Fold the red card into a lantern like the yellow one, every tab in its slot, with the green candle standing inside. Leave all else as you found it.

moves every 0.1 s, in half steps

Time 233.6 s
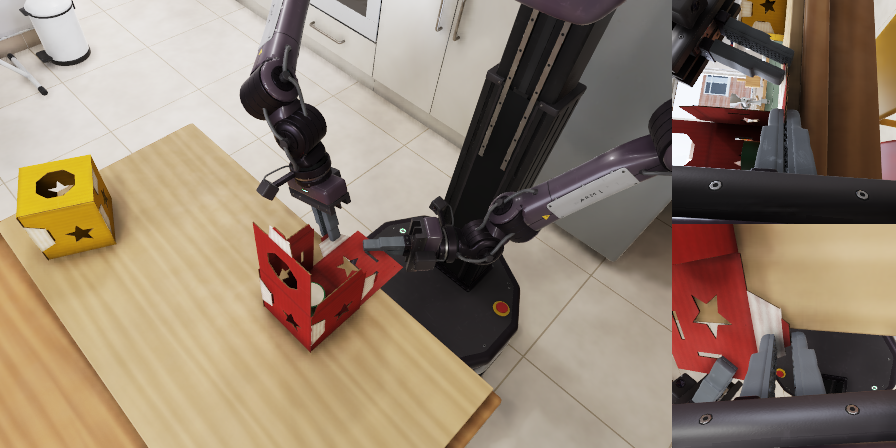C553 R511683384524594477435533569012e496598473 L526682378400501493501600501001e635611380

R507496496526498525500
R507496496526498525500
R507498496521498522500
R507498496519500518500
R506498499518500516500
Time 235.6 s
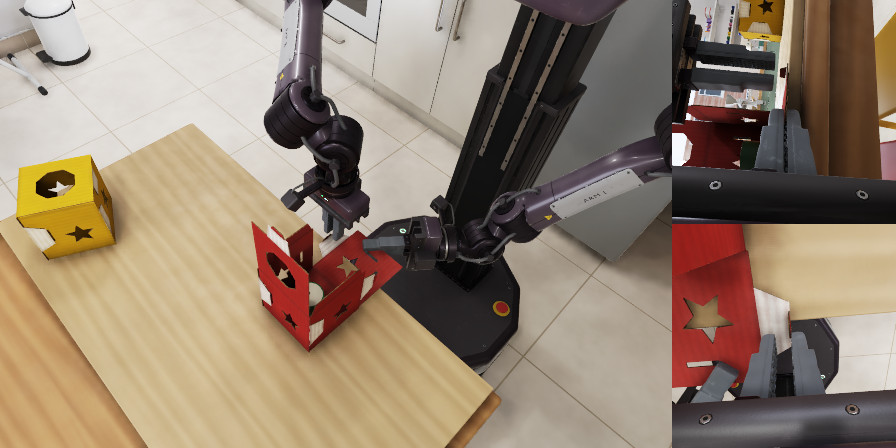C553 R511679385501600501431500572012e497600457 L525681378400505494504600504001e638610379

R462492540488488501500 L498470500525500474500
R485490514478480503500 L498470499525500474500
R496488501475476506500 L497470497525500474500
R499488496475474506500 L494472493525502474500
R497488497473474506500 L492474492525502476500
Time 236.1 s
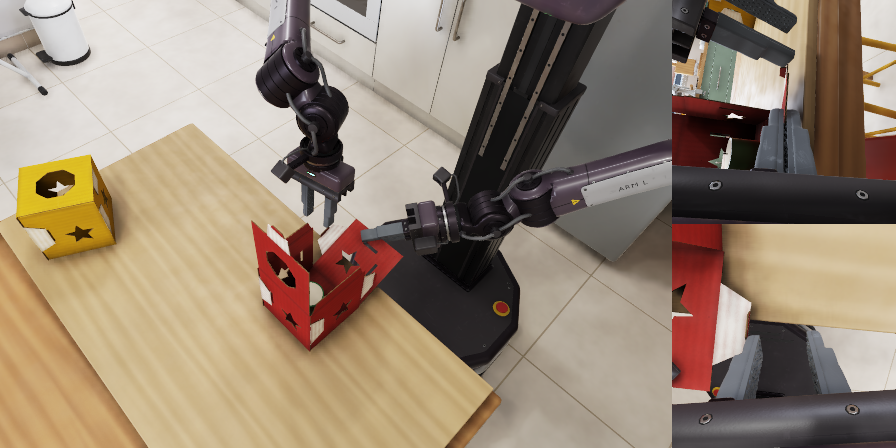C553 R505676389499599483419509558036e492595476 L524673377405531498529592527001e650605371

R496490499472474504500 L489474490525500476500
R496488499472474504500 L489474490525500474500
R496488499473474506500 L489476488525500474500
R498488499473474506500 L487478487525500474500
R498488499474474504500 L486480485525500474500
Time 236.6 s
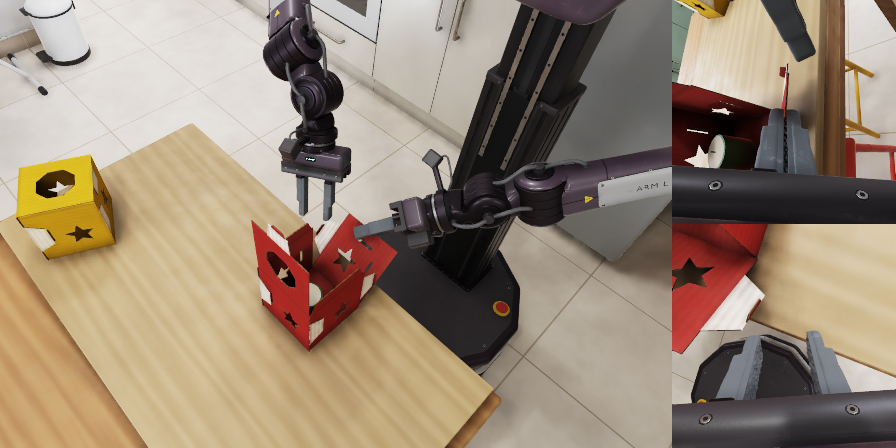C553 R504674389501591458407516533036e488586490 L521666374416553508550572548001e651603364

R496488499474474504500 L486482485525502474500
R495488497473474506500 L484484485525502474500
R498490499473474506500 L484486485525500474500
R498488499472474504500 L484488485525500474500
R496488499472474504500 L484490483525500474500
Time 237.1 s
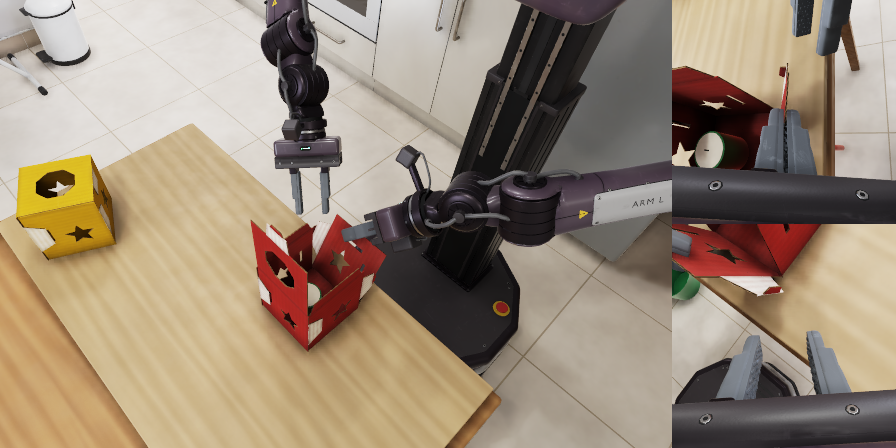C553 R503671388510578438401516504036e487580498 L516661369431569523565544562001e640604356

R496488499475474506500 L482492484525500474500
R498488499475474506500 L481494482524500472500
R499490496475474506500 L479496482524500472500
R510494481474474504500 L481500482525500474500
R524496462474474504500 L484502485523498476500
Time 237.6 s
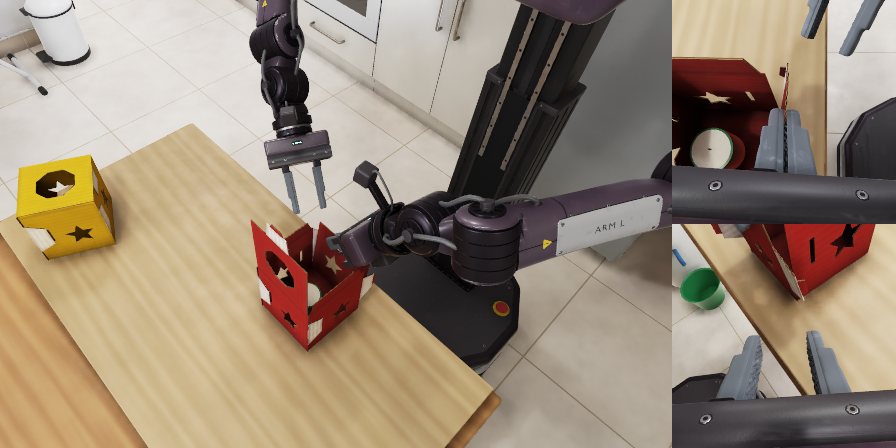C553 R502668386524562425403509476036e487579499 L510659364450576541572511568001e618604348

R530498454475476506500 L490502492513498485500
R527498459475478506500e499524461
R519498477484486504500 L503504503
L503504503500500500500
L503504503
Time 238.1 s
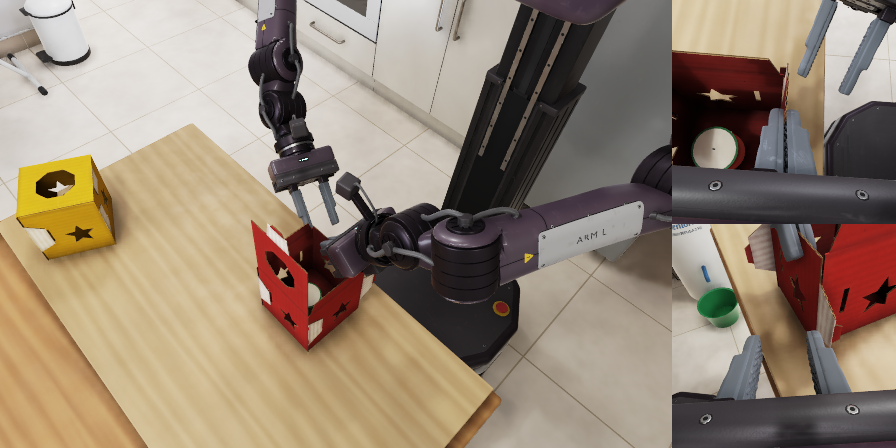C553 R507668378535550421408500460036e487584492 L509659362455576546572502569001e612603346

hold
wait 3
R504498499
hold
hold
hold
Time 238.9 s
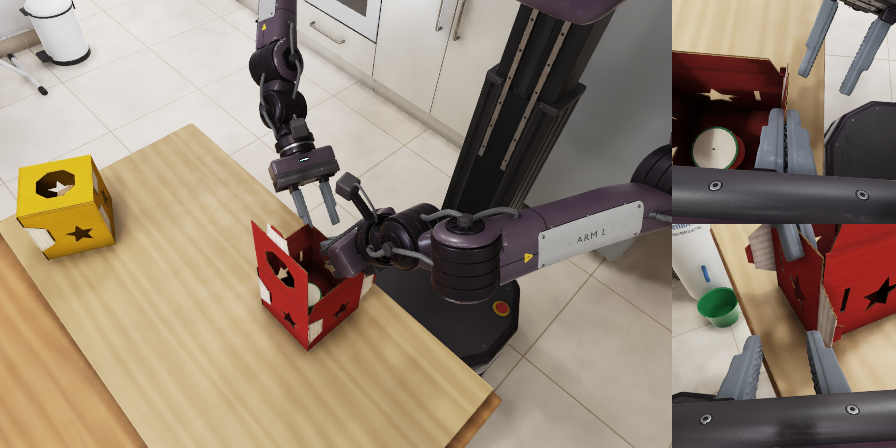C553 R508668378534550421408500460036e487584492 L509659362455576546572502569001e612603346

R485500481
R471500464 L503504505498500500500
R473500463
R484500475
R492498481
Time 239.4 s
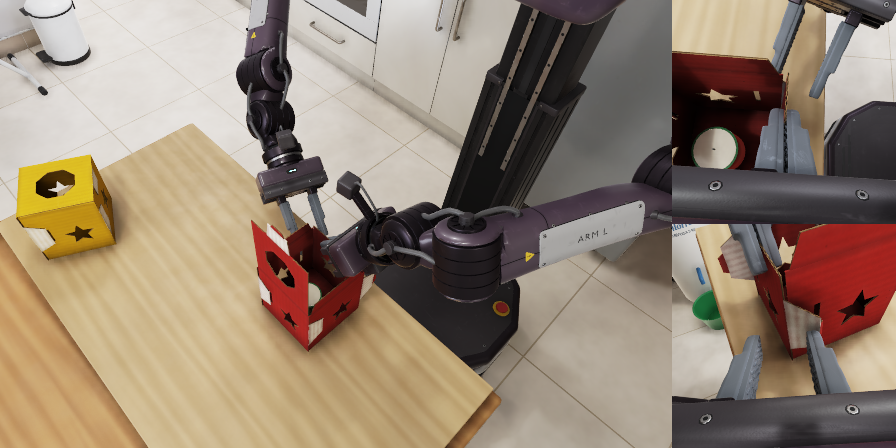C553 R502668371534550421408500460036e487586486 L509659362454576545572502569001e613603346

R498498484
R503498487
R508500490
R511500493
R512498497
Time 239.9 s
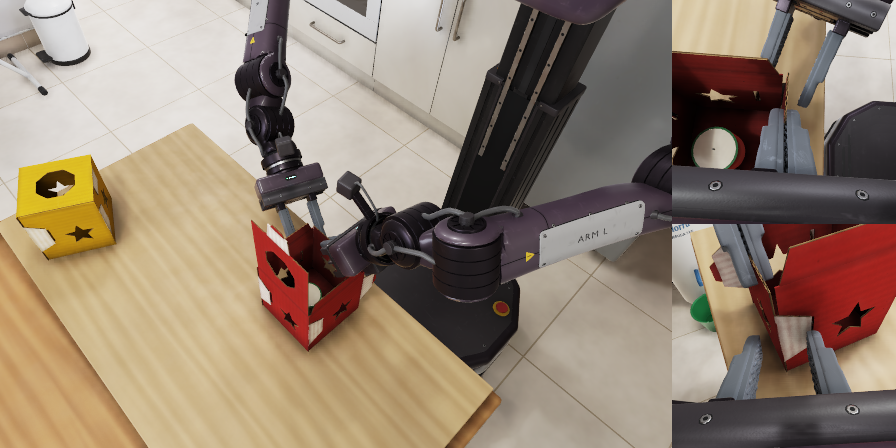C553 R503668368534550421408500460036e487587484 L509659362454576545572502569001e613603346

R513498503
R516498507
R515498505
R507498504500502498500
R495494522500516498500
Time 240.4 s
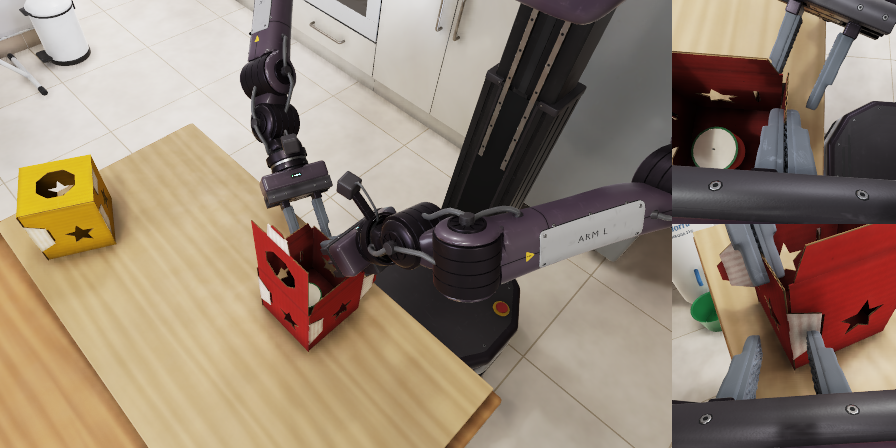C553 R504668369534550420408501462036e487587485 L509659362454576545572502569001e613603346

R486490544500528500500
R501480557500534502500
R522470550498534500500
R521478528498522500500
R510492508500508500500
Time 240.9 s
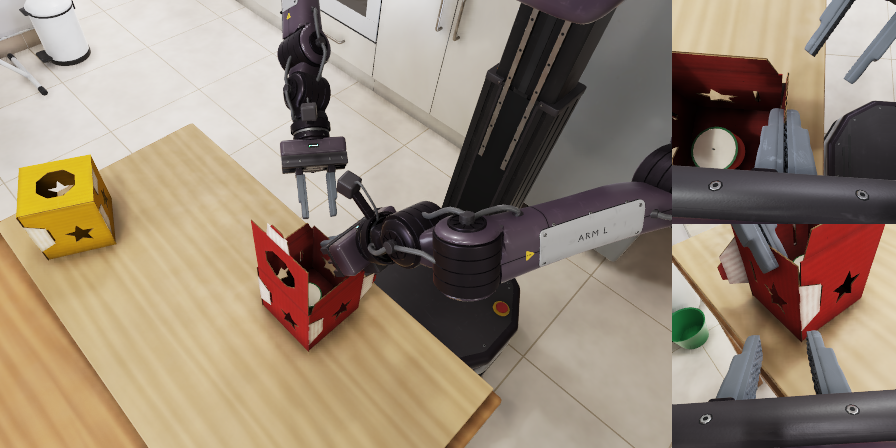C553 R506663380511550414401500487036e492583501 L509659362454577545572503569001e613603346

hold
hold
L503504503500500498523
hold
hold
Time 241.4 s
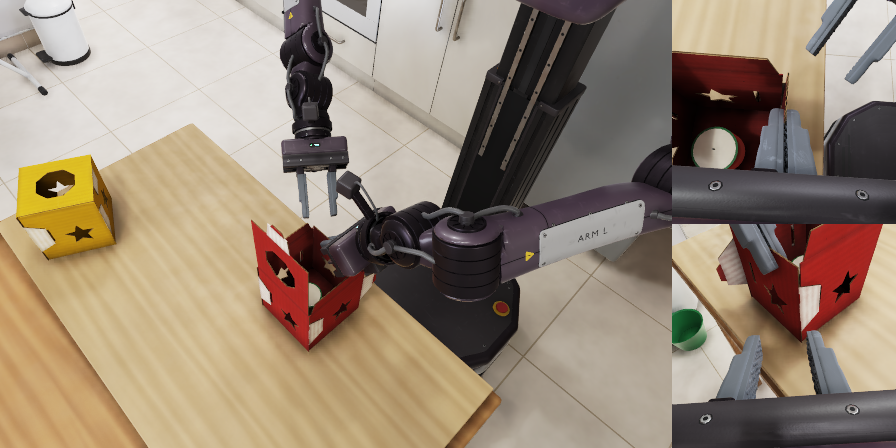C553 R506663380511550414401501488036e492583501 L509659362454577545572502569001e613603346

hold
hold
hold
R502496501502502500490 L506492499
R502480508510508498500 L522462480
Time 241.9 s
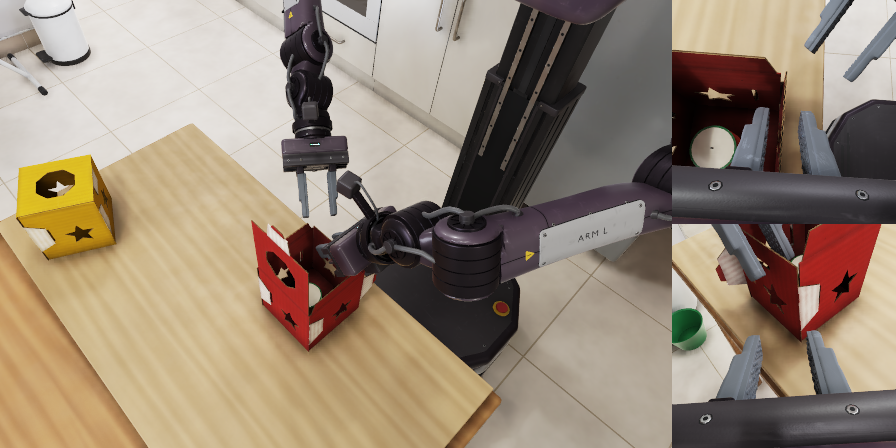C553 R506663381510551415401501489036e492583501 L510658362455577545572502569024e613603346

R501462512517514494500 L541436464500498502488e535480465
R501456512521518493500 L549446470501484504500e565486479
R502454510523518493500 L549470489502472508500
R504454501523518493500 L547484497502466510500
R506456492523518493500 L546488494500464510500
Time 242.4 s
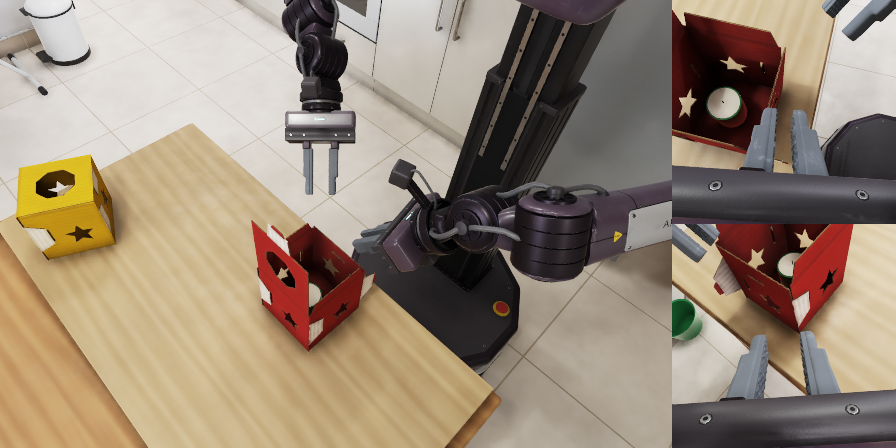C553 R506651382501567426401509507026e489576504 L522648356442574535556505583012e632601346

R510462479523518493500 L544494488500462510500
R512466471523518493500 L541498482500462510500
R515472466523518493500e489536437 L540504478500464510500
R518478463523518493500e492544422 L540506476500464510500
R520488463523518493500 L540506478500464510500
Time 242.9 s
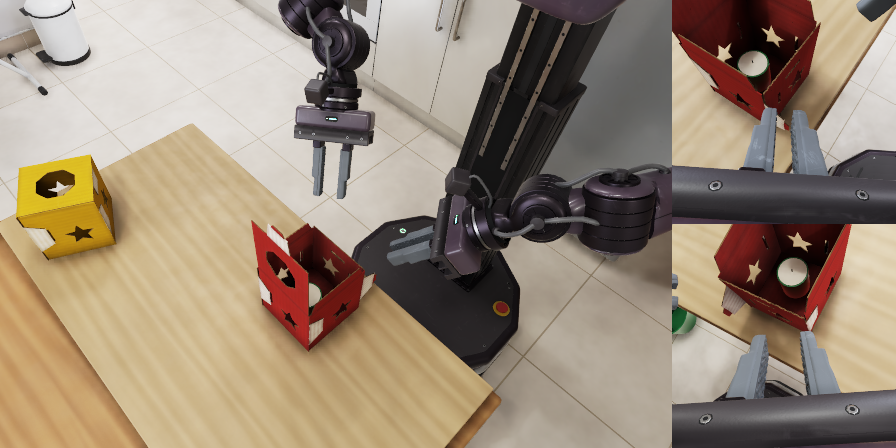C553 R509643373495582443404512526026e487584490 L533648351427568512523508597012e656598359

R522494462522520491500 L540506478500464510500
R524498464523520493500 L538510479500462510500
R527502465523518493500 L536516479500462510500
R529504465523518493500e523524378 L529526483500464510500
R531504464522518491500e506494373 L520534489500464510500
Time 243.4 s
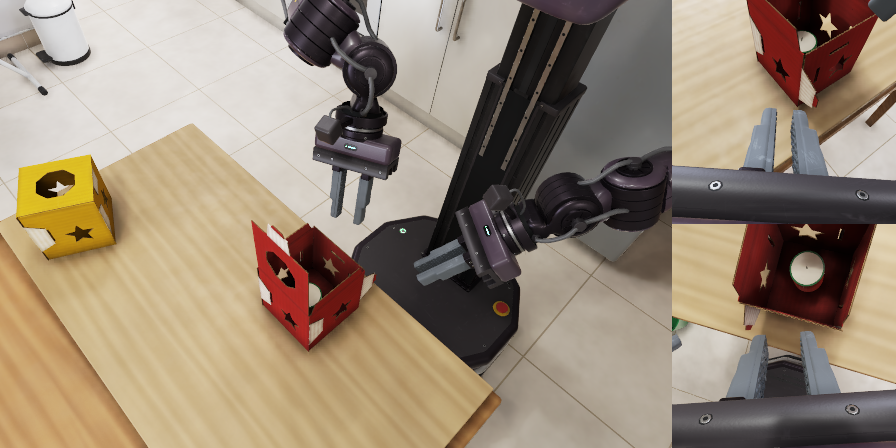C553 R517643362493592462412512545026e493596460 L542653345422561486488507599012e668593376

R529502467521516491500e470448380 L510536498500466508500
R523504474519514494500e452418392 L501536504499470506500
R517506476519516495500e466414399 L496536507499470506500
R520506473521518493500e491422399 L493538512500466508500
R522508470522518491500e512438409 L489540513500464510500
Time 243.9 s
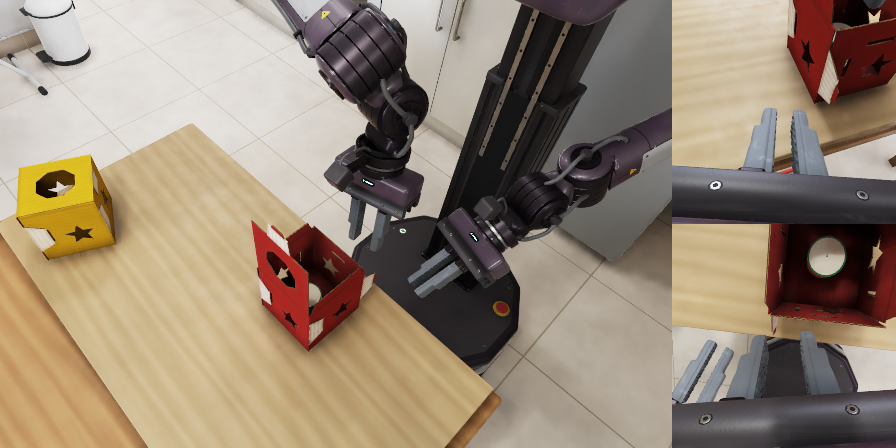C553 R523645354494598481421507560026e486578430 L542664346426555462457505590012e662597394

R519520475522518491500e528460424 L484538512500462510500
R515532484523518493500e534476441 L474528510500464508500
R507540494521518493500e534486453 L463514511502464508500
R502534500517516494500e525488467 L465504510502470508500
L481500506
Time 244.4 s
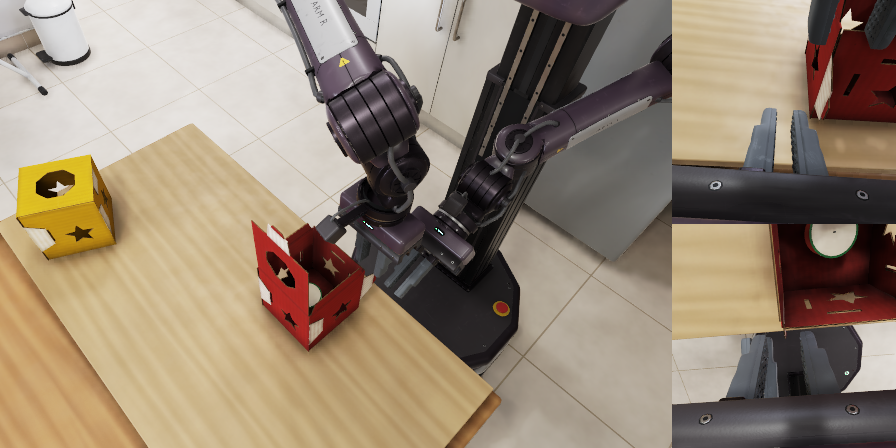C553 R525654350500600501432499573026e494571415 L534669348436550441432499573012e645603411

L497498503500496500500
hold
hold
R500500502
R499500502
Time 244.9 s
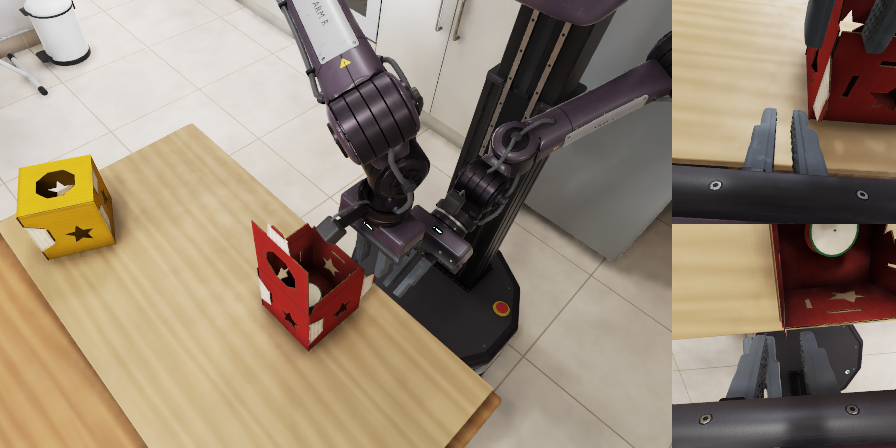C553 R525654350500600500431499573026e494571414 L534669348437550441431500573012e643603412

R497500505 L499500502
hold
hold
hold
R502516501e503496495
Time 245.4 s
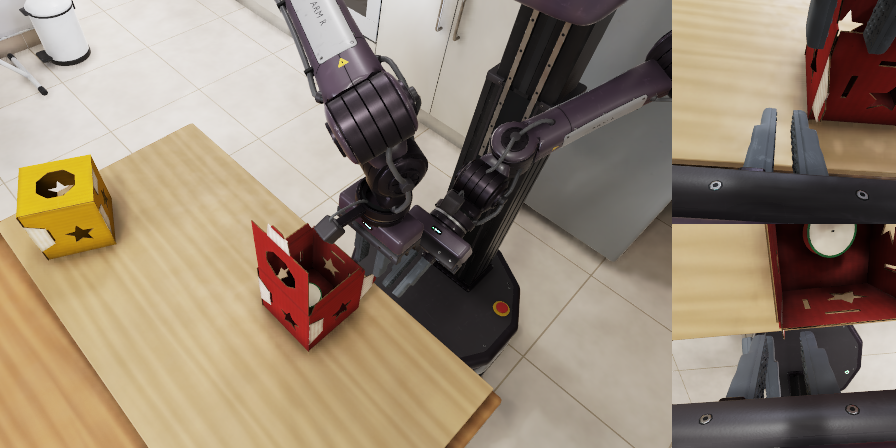C553 R525654350500600500431500573026e494571415 L534669348437550441431500573012e643603412

R502532501e504494493
R500538502e507502494
R503536503500498500500
R503526503
R500512502
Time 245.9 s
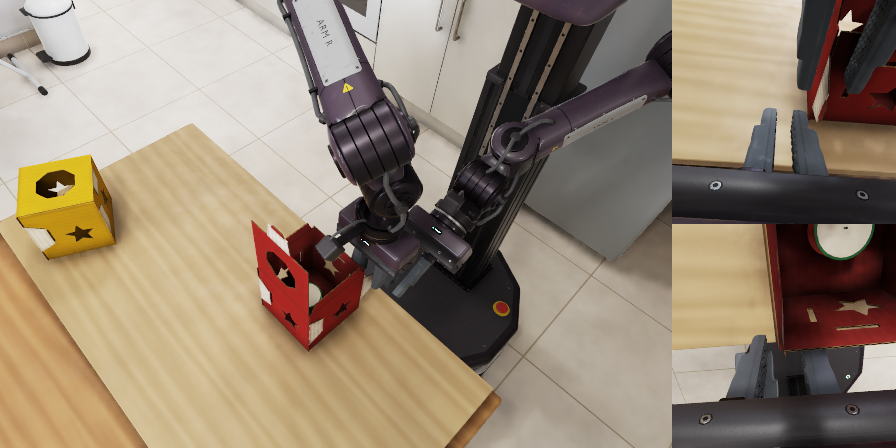C553 R525663351499600501431499572026e496572414 L534669348437550441431500573012e643603412

R501504504
hold
R500500502
R500500502500500500474
hold
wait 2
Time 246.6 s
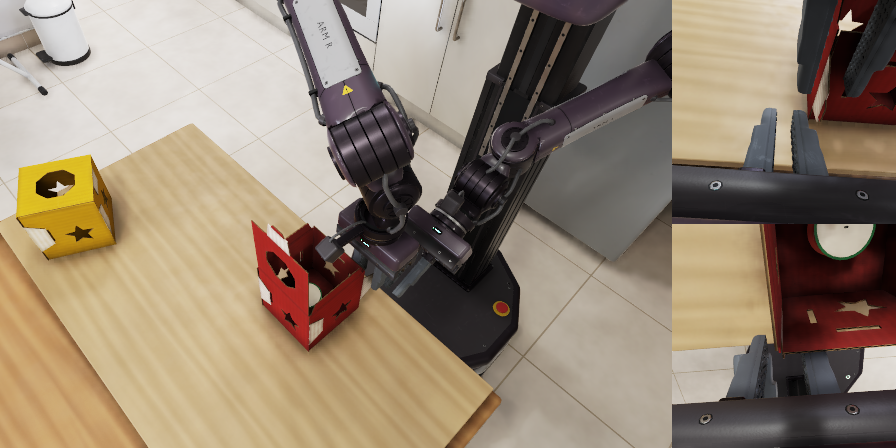C553 R525664351500600501431499572026e496572414 L534669348437550441431500573012e643603412

hold
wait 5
R502496501
hold
hold
hold
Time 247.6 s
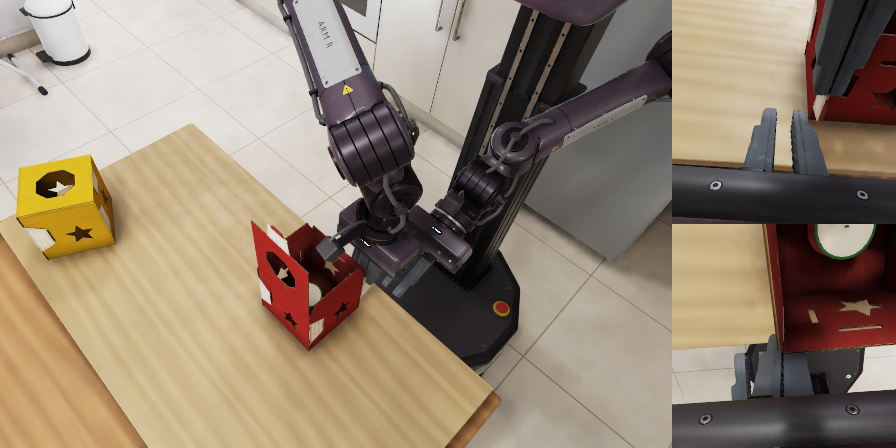C553 R525664351500600501431499572000e496572414 L534669348437550441431500573012e643603412

L494498510
L486500518
L486500518
L487498515
L490498511
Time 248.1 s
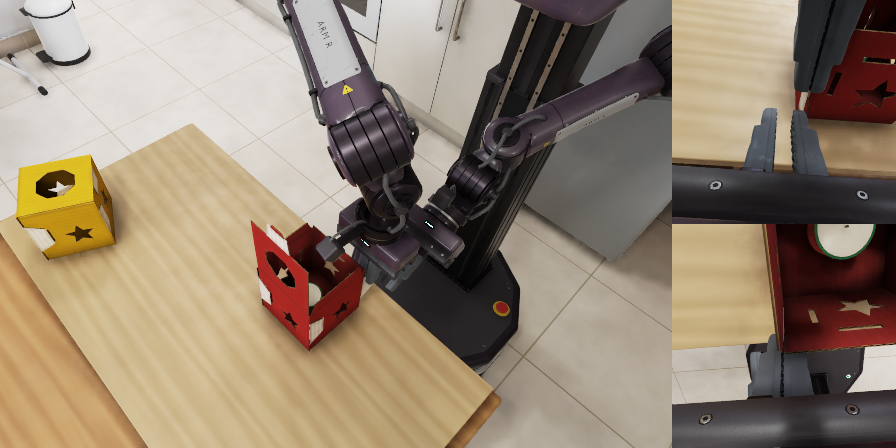C553 R525664351500600501431499572000e496572414 L531670351437550441431500573011e641603413

L490498511
L490498511499500502500
L489498513
L492498508500500500500
L495498503
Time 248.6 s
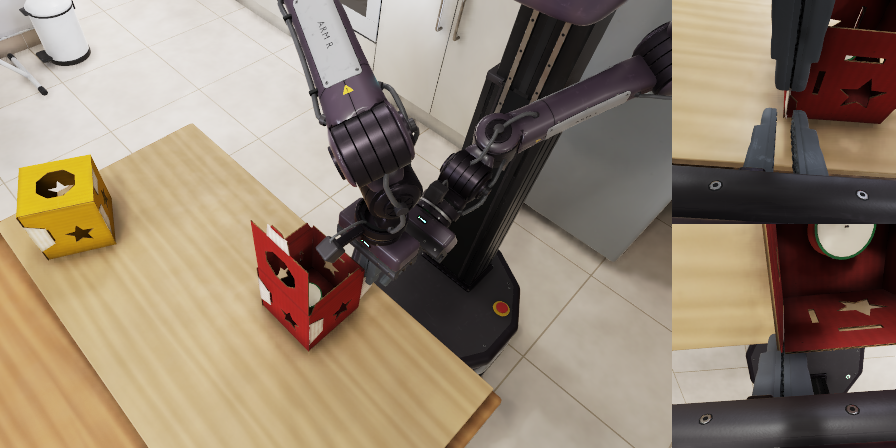C553 R525663351500600501431499572000e496572414 L529670354437550440431500572012e639603414

L495498497
L495498495
L495498495
L497500495
L498500492
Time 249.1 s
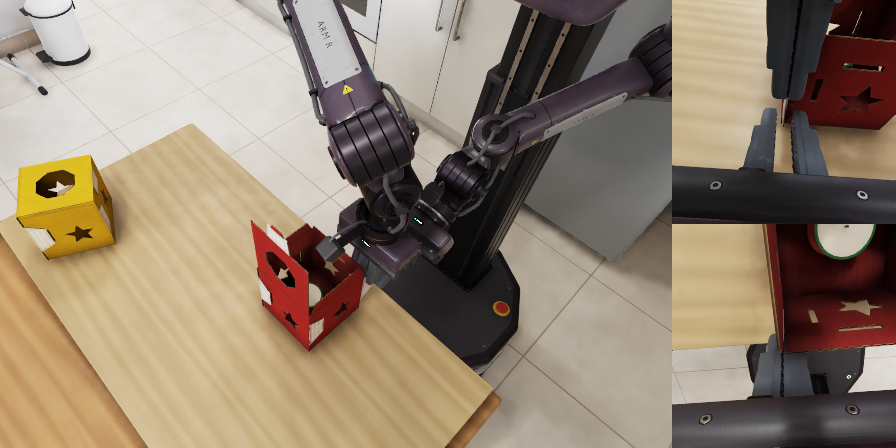C553 R525664351500600501431500572000e496572414 L527669352437550440431500572012e638604413

L500498492
L503498493
L503498495
L503498497
L502500500
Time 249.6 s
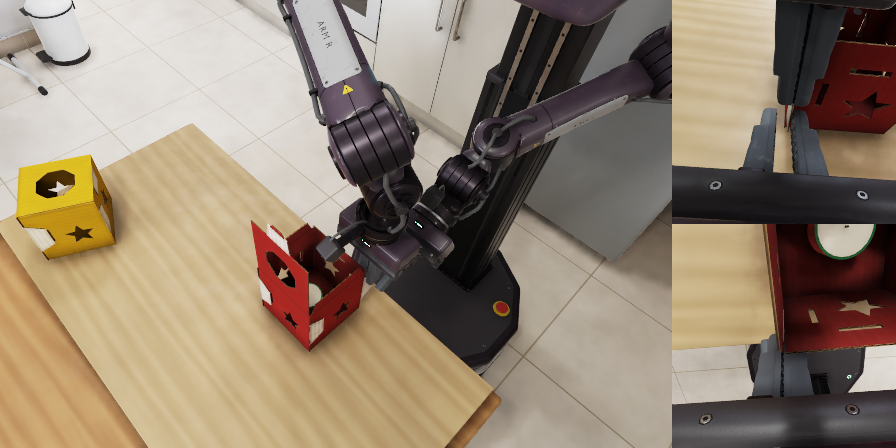C553 R525663351500600500431500572000e496572414 L527669351437550441431500573012e638604413

L498500509
L494498520
L504498528
L517500527
L516500517
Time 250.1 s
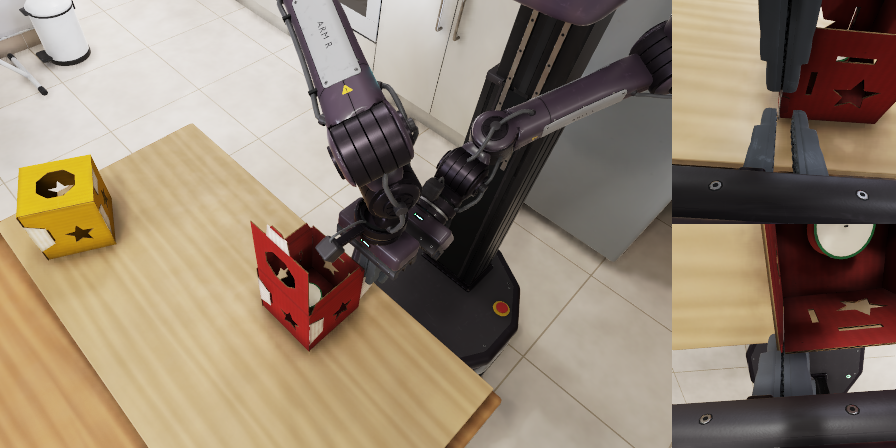C553 R525664351500600501431499572000e496572414 L528670355437550440431500572012e639603415

hold
hold
hold
hold
hold
R500498502500500500524
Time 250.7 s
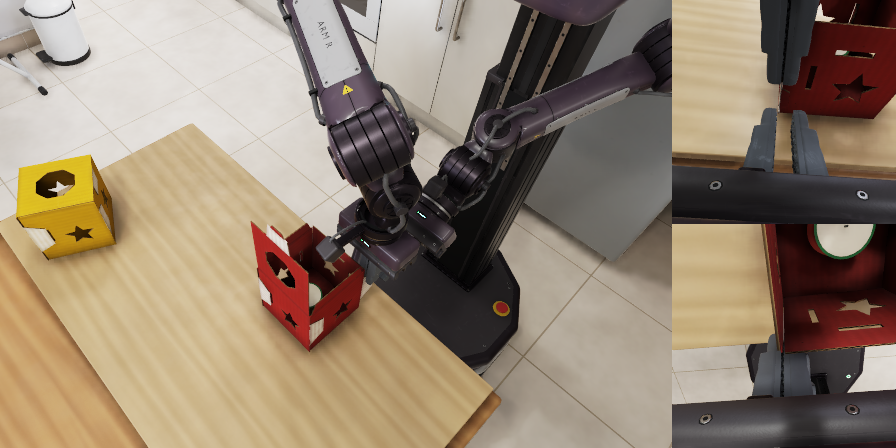C553 R525664351500600501431499572000e496572414 L529669356437550440431500572012e639603415

hold
hold
hold
hold
hold
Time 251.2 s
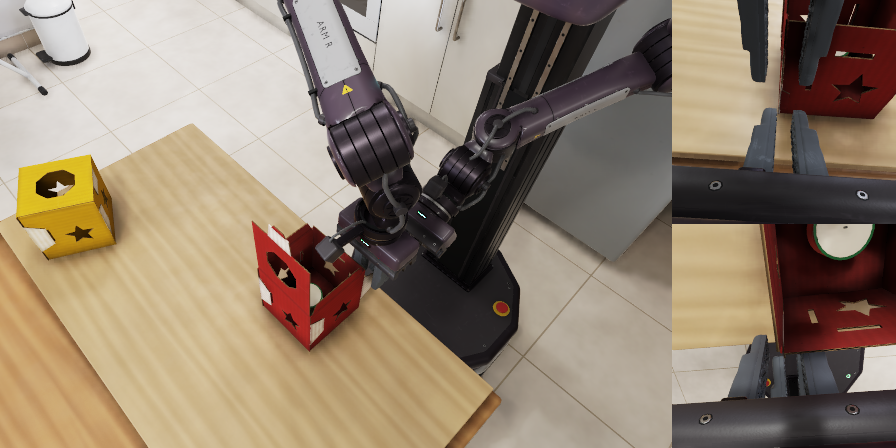C553 R525663351500600501431499572024e496572414 L529670356437550440431500572012e639603415

R500490502 L504498501500502500524
R500458502 L521498501500510500500
R500430502e481464496 L534500498500518500500
R502434501e479452490 L534498486500522500500
R497456497e487454487 L524498472500524500500
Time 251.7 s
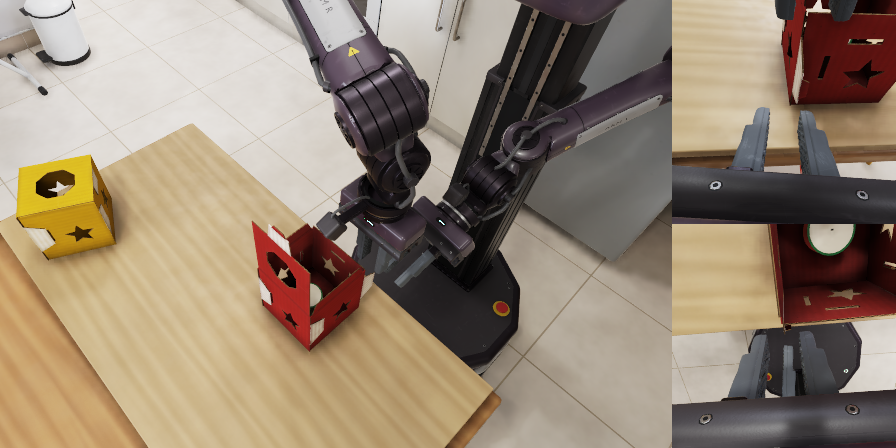C553 R525651351500600500431500572024e492566413 L535669354430550449441500581030e648601409

R474478475e500464484 L508498463500524500500
R457500457e517476476 L489494461500522500500
R463532463 L479494464498522500500
R477548481 L479494470498520500500
R490532494498498500500 L487496487500512500500
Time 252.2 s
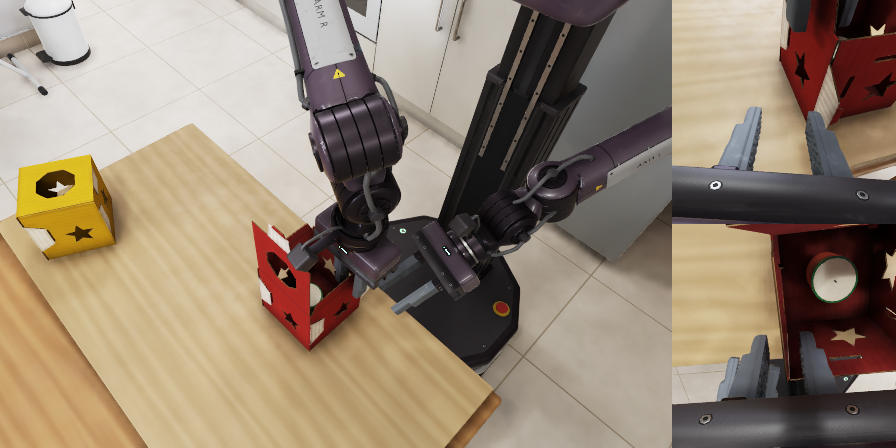C553 R517657342500600501431499572024e496562408 L532668343421550464459500591036e653604394

hold
R499498506
R499498504500500500476
hold
hold
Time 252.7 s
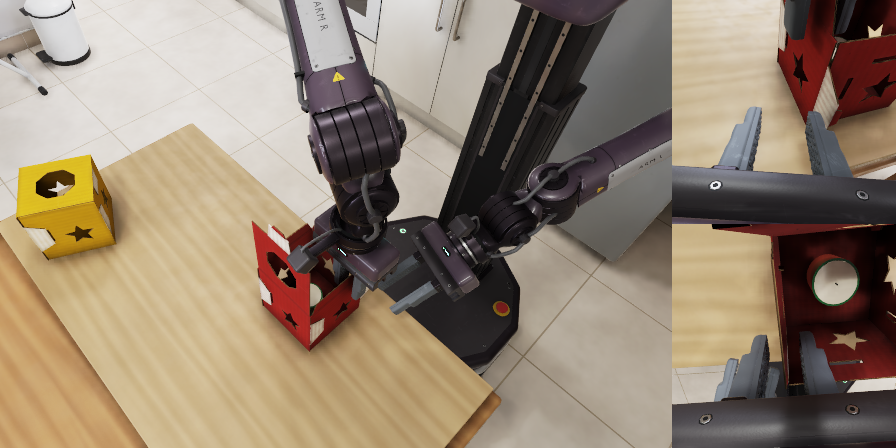C553 R517657343500600501430499571024e497563408 L532668344421550465459500591036e653604393

hold
R501498504 L500498502
hold
hold
hold
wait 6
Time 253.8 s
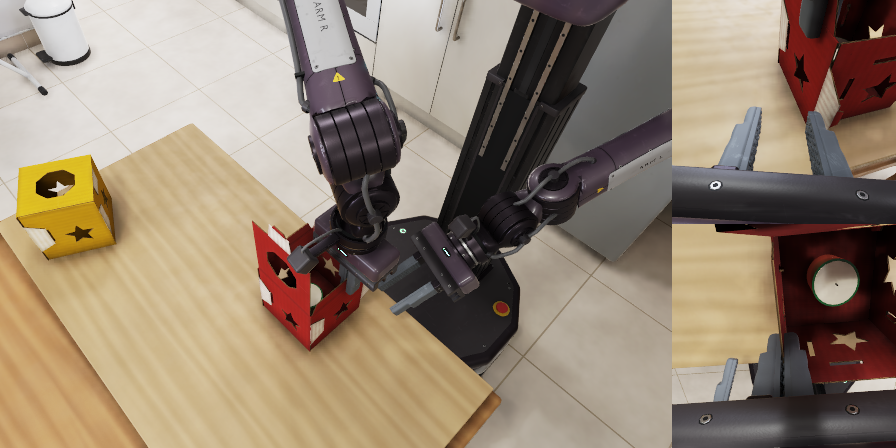C553 R517657343500600501430499571001e497563408 L532668344421550464459500591036e653604393

L482498519
L466498532
L466498530
L474498522
L481498515500500500500
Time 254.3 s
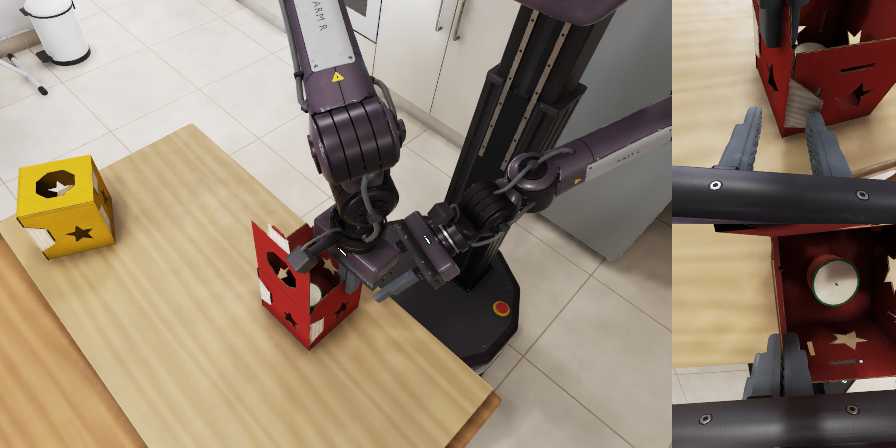C553 R517657343500600501430499571001e497563408 L525668349421550464459500591035e648606395

L485498506
L487498497
L490500494
L494500493
L496498493
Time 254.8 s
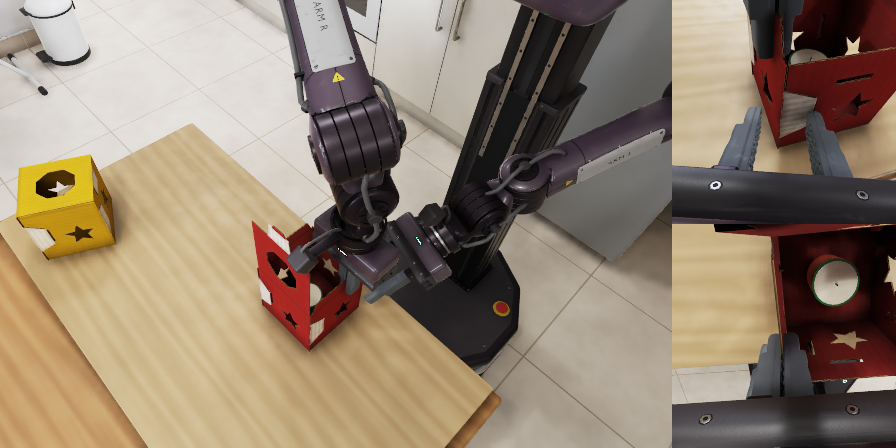C553 R517657342500600501430499571001e497563408 L522668348421550464459500591036e645607395

L502498491
L507498488
L506498490
L505496497500502500500
L523492511500514500500
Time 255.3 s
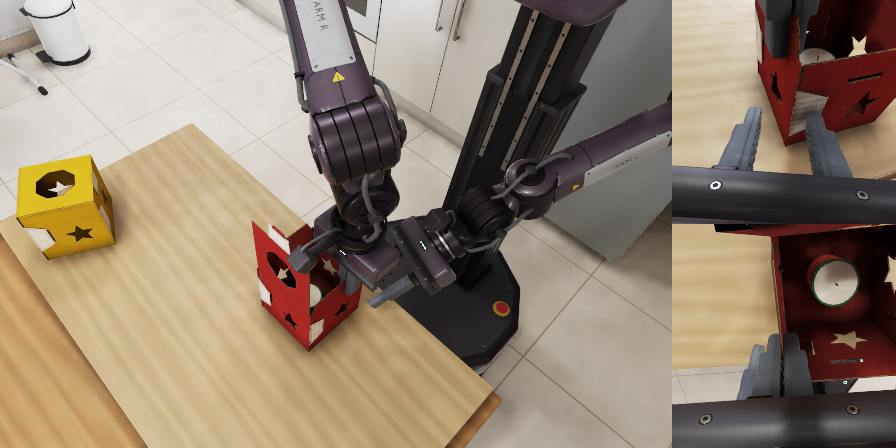C553 R517657342500600500430499571001e497563408 L524668347420550466461500592036e646607394

L546488522498528500500
L554478504498536500500
L549472480500534500500
L529480483502522500500
L509492496
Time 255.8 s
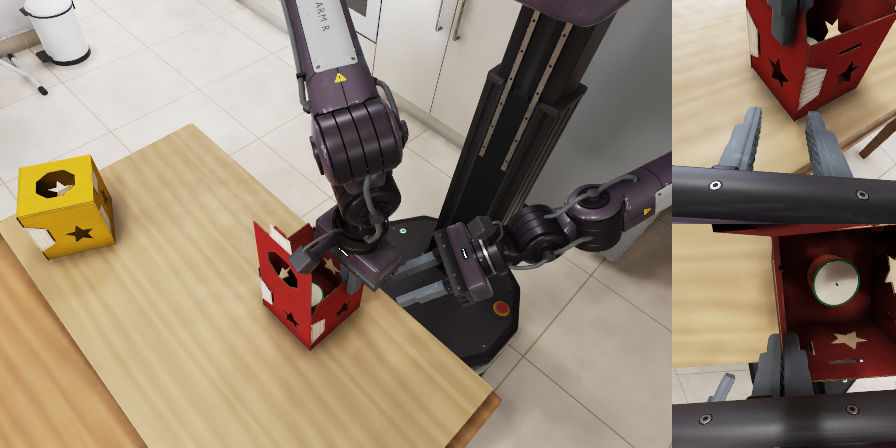C553 R517657342500600501430499571001e497563408 L535663346414550487486500599036e660600379

hold
hold
R499498502498500500523
R500498502
hold
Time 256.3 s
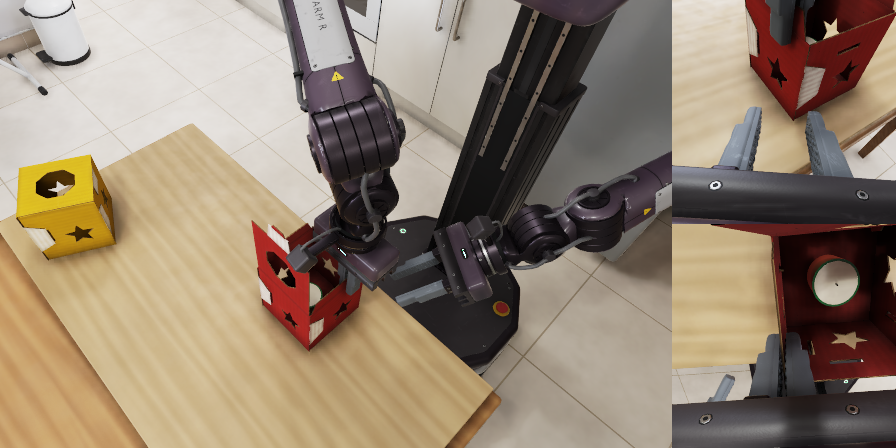C553 R517657343500600500430500572010e496563408 L535663346414550487485500599036e661600379

hold
hold
hold
R501496504 L500498502500502500464
R501478504 L506490501500506498500
R500456502 L510482500497510497500
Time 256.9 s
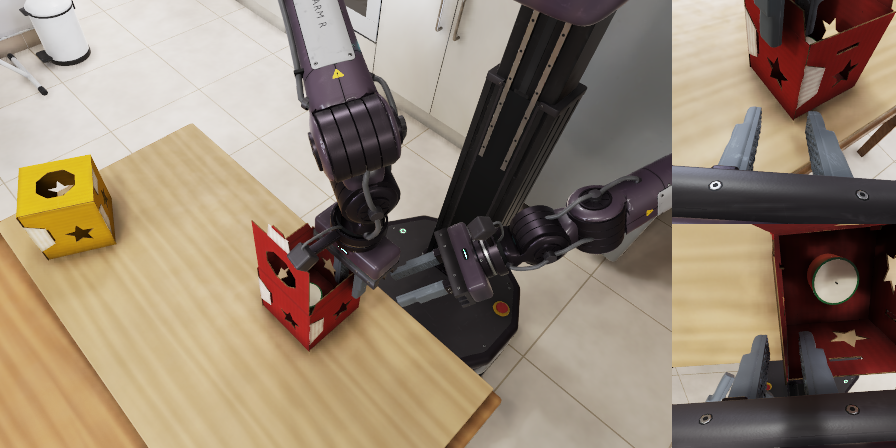C553 R517655343500600500430500572024e495562409 L535662346414551489487500599030e661599378

R500448502 L513478503497514495500
R499450504500498500500 L513478503499514494500
R491460512492488502500 L508476500499514496500
R484472520484478502500 L503476497499514494500
R481478523480472503500 L495478497499514494500
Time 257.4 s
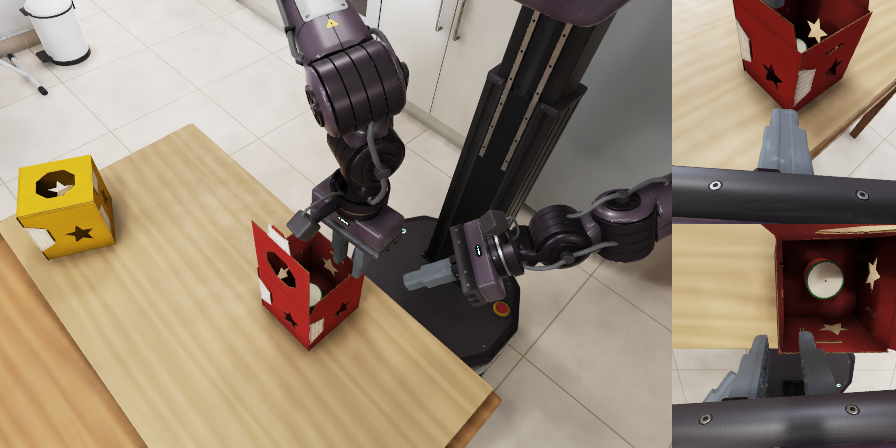C553 R515644344499600494424503565024e488558414 L538657345416555499500502600000e665595370

R479480523480470503476e451486553 L487484497499514494500
R477486524480470503500 L482488494499514496500
R477492524480472503500 L482492492499514496500
R477496524480472503500 L480494492499514494500
R475498524480470503500 L480492492499514494500
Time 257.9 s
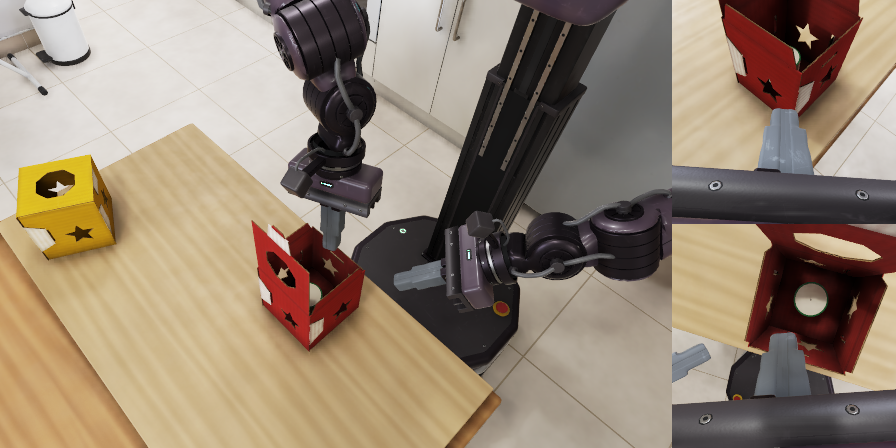C553 R509640350501597475409511540000e475555431 L533654343420559509514503599000e659596360

R473498525480470503500 L480492492499514494500
R473498525480472503500 L478492493499514494500
R473498525480472503500 L478494493499514494500
R473500525480472503500 L480494492499514494500
R474500522480472503500 L480494494499514494500
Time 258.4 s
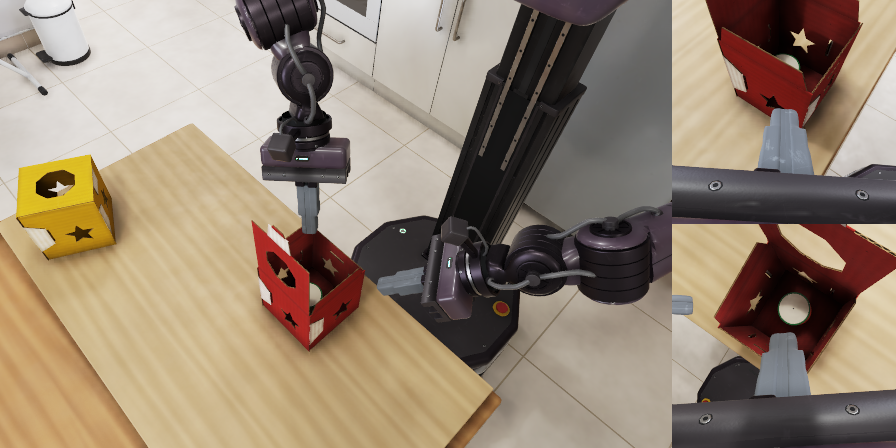C553 R501640356507591458401513511000e468555451 L527652340425563519527503596000e650598351

R474498522480470503500e490490562 L480492492499514496500
R473498525480470503500 L480492492499514496500
R472500523480470503500 L480492492499514494500
R474506520480472503500 L480494494499514494500
R475512516480472503500 L480492492499514494500
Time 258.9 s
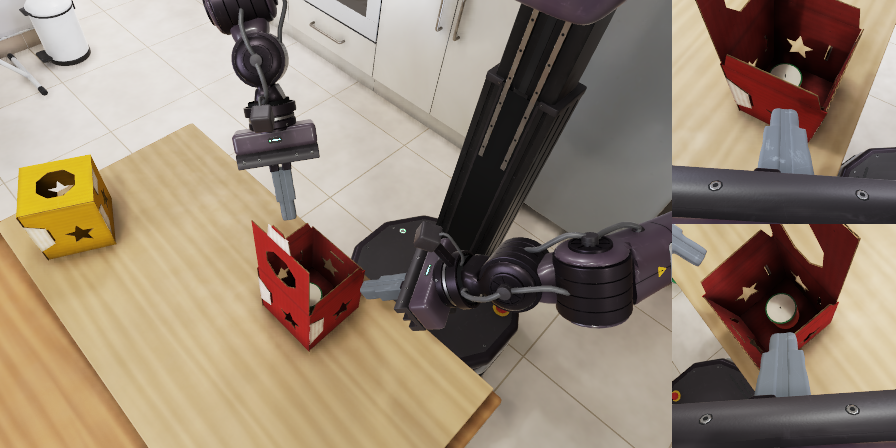C553 R494641362518582446402510481000e466554467 L521651338431567528540502592000e639598343

R483522508480470503500 L480492492501514494500
R487528499480470503500 L479492490499514494500
R493530496480472503500 L479494490499514494500
R497528495481474505500 L484494491499512496500
R499518496488484503500 L491496496500508498500
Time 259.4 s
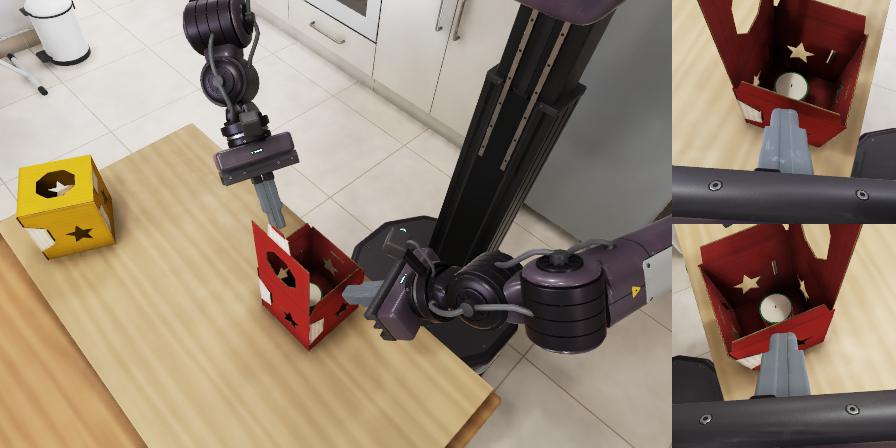C553 R490649362532572438411501455000e468558469 L515649335439570536551500586000e627596337

R500504500496494501500
hold
hold
hold
hold
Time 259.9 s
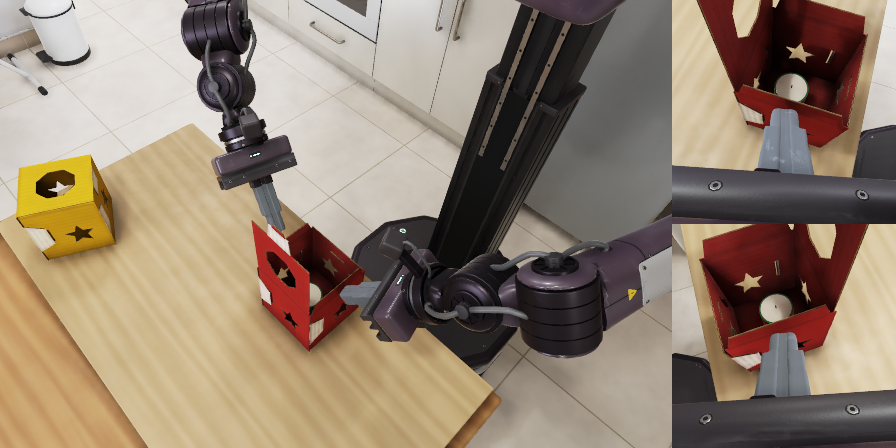C553 R490649362534571438412500452000e468558469 L515649335440571537552500585000e626596336

R502498500
R504500499 L502498500
hold
hold
R500498500
hold
